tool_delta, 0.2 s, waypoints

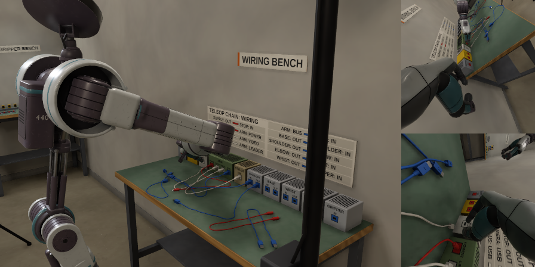R -23 666 1883, 60 67 44, -59 -1 81, 5, tips 22 40 153, 24 77 155, 8 54 93. L -402 533 2237, 24 92 30, -80 0 61, 15, tips 25 -34 133, 26 -83 135, 8 -54 93. Base. Camera 739, 0 27 96, 100 2 0

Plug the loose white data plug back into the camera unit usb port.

R511503515499500499496t500503500i501496500m500500500 L500500500500500500501t500500500i501500500m501500500 B500500500
